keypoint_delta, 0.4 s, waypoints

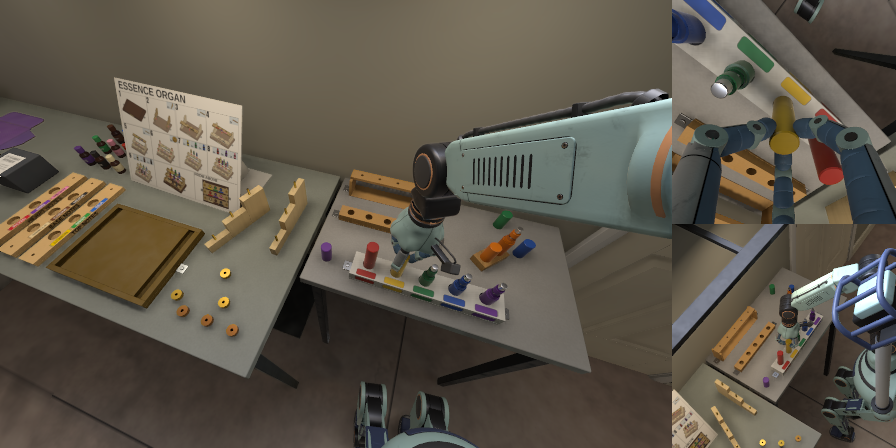R 147 485 267, -3 100 0, -99 -3 11, 20, tips 0 -17 145, 14 10 145, -18 9 145. Base. Camera 594, 0 81 59, 100 0 0

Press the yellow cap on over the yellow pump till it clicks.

R500496501485500499515501496t500525485i469479475m534482475 B500500500
